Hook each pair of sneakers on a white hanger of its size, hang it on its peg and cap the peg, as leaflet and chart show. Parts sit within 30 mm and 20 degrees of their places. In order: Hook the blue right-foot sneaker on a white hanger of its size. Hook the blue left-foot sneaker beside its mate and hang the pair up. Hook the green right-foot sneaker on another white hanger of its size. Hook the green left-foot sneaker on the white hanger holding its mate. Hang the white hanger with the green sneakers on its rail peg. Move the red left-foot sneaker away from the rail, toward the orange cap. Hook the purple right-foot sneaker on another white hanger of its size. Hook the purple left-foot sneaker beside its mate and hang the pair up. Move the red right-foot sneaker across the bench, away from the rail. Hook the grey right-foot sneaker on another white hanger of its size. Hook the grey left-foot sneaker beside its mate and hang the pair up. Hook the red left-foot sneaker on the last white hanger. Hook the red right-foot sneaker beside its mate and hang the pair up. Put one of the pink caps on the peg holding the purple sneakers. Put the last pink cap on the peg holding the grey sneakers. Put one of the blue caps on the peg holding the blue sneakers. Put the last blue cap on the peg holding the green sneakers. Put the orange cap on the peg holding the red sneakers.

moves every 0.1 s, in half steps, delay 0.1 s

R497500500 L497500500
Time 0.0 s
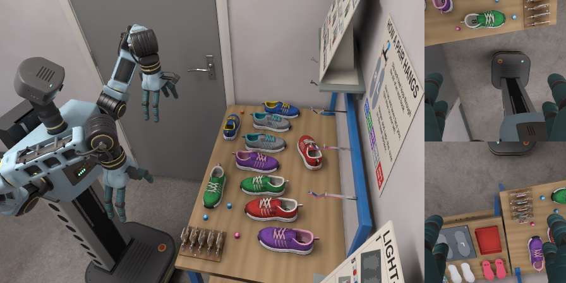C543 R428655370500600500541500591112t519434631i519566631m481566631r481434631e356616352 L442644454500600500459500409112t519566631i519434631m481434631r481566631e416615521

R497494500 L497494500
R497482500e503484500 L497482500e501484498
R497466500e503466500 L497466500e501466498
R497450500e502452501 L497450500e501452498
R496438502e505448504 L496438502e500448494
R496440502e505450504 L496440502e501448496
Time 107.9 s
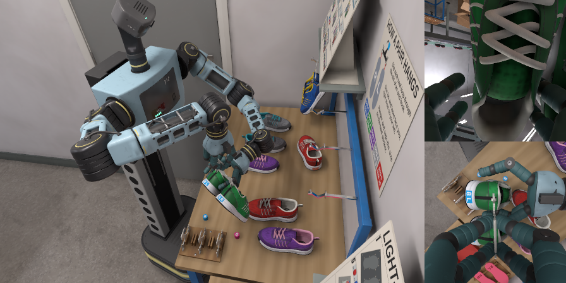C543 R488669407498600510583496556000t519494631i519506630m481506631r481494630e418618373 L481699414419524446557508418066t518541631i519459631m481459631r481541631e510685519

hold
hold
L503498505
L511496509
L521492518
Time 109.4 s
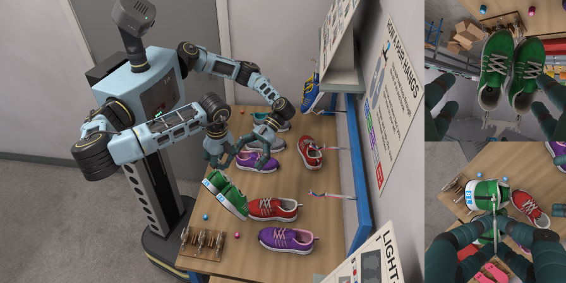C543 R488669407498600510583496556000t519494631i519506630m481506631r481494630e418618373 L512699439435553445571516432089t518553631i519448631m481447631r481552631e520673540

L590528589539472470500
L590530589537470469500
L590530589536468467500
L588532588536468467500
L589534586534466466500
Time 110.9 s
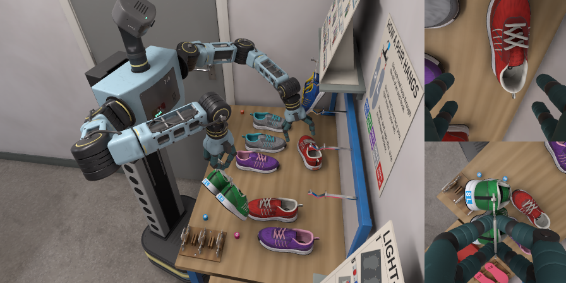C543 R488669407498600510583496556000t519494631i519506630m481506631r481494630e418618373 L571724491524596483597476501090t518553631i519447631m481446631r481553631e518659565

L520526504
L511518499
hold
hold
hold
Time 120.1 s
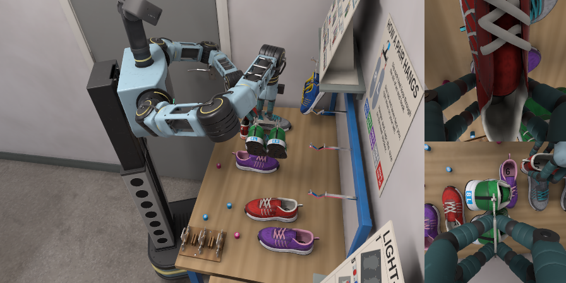C543 R531669468492600506528496596000t519494631i519506630m481506631r481494630e493620400 L513718505512596475592479466036t518527629i519475630m481479629r481527630e475667589

B501500569
B500500564
B500500558
B500500551
Li499531485r499468486 B500500544
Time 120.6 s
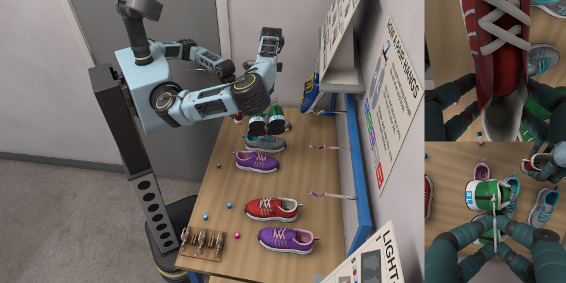C543 R533669499491600504502496600000t519494631i519506630m481506631r481494630e514620424 L506718530518596479597479491036t518527629i519475630m481478630r481527630e449667602

B500500537
B500499528
B500499519
B500500510
hold
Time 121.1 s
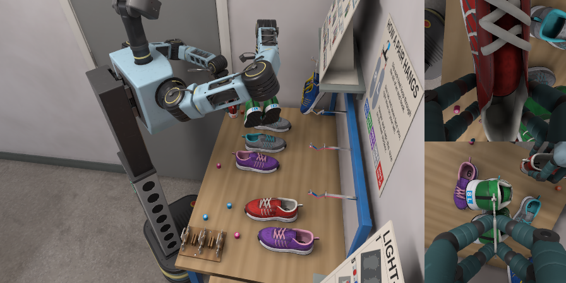C543 R532669514491600503489496599000t519494631i519506630m481506631r481494630e522620437 L501718542521596482598479504036t518527629i519475630m481479630r481527630e434667605

L497498500
hold
hold
hold
hold
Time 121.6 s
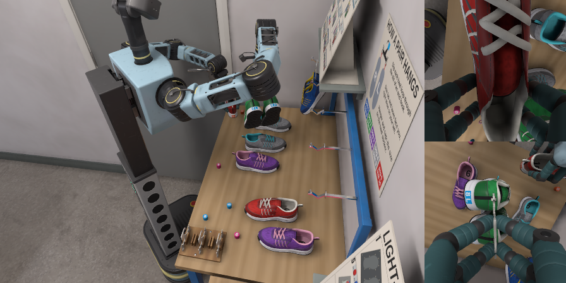C543 R532669514491600503489496599000t519494631i519506630m481506631r481494630e522620438 L501718542521596482598479504036t518527629i519475630m481479630r481527630e434667605

hold
hold
L497506497
L500516497500502500500
L500532497
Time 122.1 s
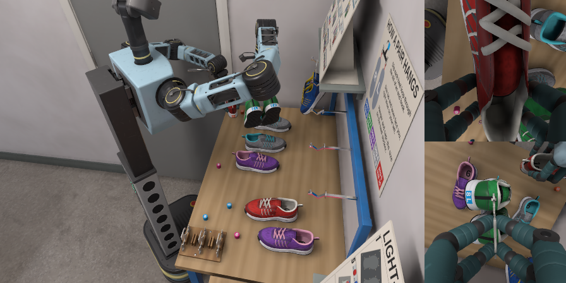C543 R532669514491600503489496599000t519494631i519506630m481506631r481494630e522620438 L501718542521596482598479504036t518527629i519475630m481479630r481527630e434667605

L500544497
L498548499
L498544499
L498534499
L496522499
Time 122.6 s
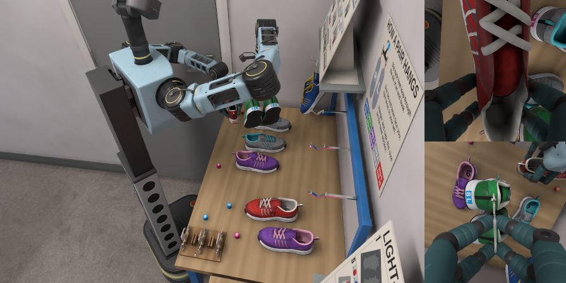C543 R532669514491600503489496599000t519494631i519506630m481506631r481494630e522620438 L501727542521596481598480503036t518527629i519475630m481479630r481527630e433671604

L497510500
L497502500501500498500
Lt501483496i499531485m499528487r499468487
hold
hold
hold
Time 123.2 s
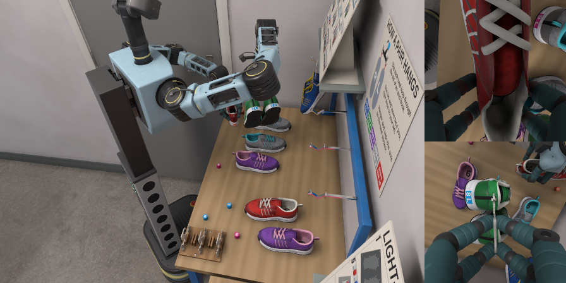C543 R532669514491600503489496599000t519494631i519506630m481506631r481494630e522620438 L501731542521596482598479503036t518527630i519475630m481479630r481527630e433672603

hold
L496498502
L495498503
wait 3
L497504497
L498512496
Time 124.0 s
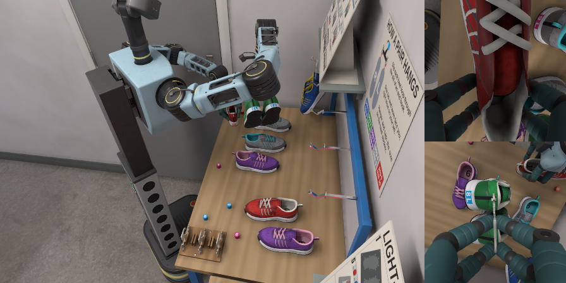C543 R532669514491600503489496599000t519494631i519506630m481506631r481494630e522620438 L501730542521596482598479503036t518527630i519475630m481479630r481527630e433672603

L504526493
L506540490
L505554494500500500500
L500562500
L493560505
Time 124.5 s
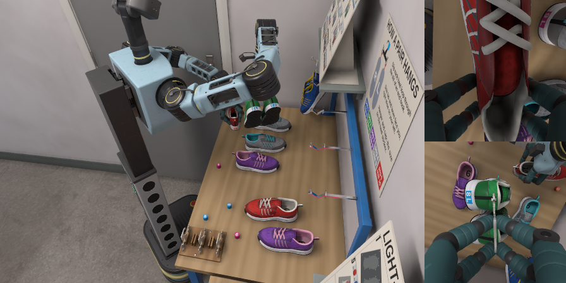C543 R532669514491600503489496599000t519494631i519506630m481506631r481494630e522620438 L502738541521596482598480503036t518527630i519475630m481479630r481527630e434675601

L491554508
L489544507
L490534505
L492524504
L496514502i499532485m499528488r499468487
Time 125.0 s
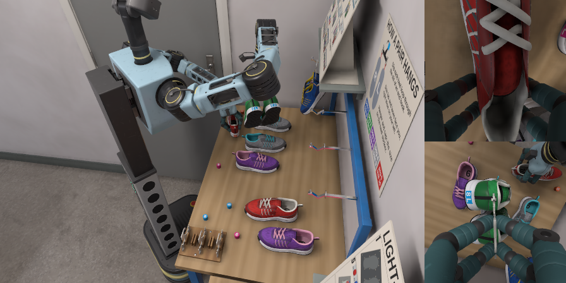C543 R532669514491600503489496599000t519494631i519506630m481506631r481494630e522620438 L501750542521596481598480503036t518527630i519475630m481479630r481527630e432679599

L497506500
L497502500t500487497i499525490m499522492r499475491
L497500500t500496499i500509497m500508498r500491498
Lt500501500i500499500m500499500r500501500
Lt500503500i500497500m500497500r500503500
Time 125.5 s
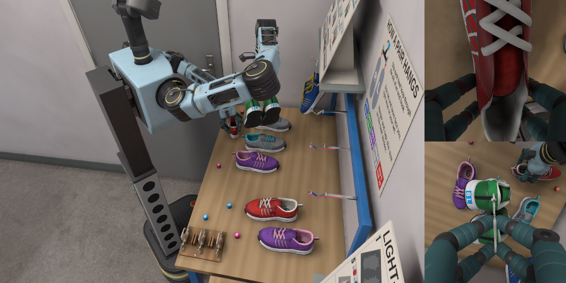C543 R532669514491600503489496599000t519494631i519506630m481506631r481494630e522620438 L501752542521596481598479503037t518528630i519474630m481478630r481528630e431680599

Lt500504500i500496500m500496499r500504500
Lt500517501i500483501m500479500r500517501
Lt500521500i500478500m500473499r500522500
Lt500513500i500484500m500481500r500514500
Lt500504500i500493500m500492500r500505500
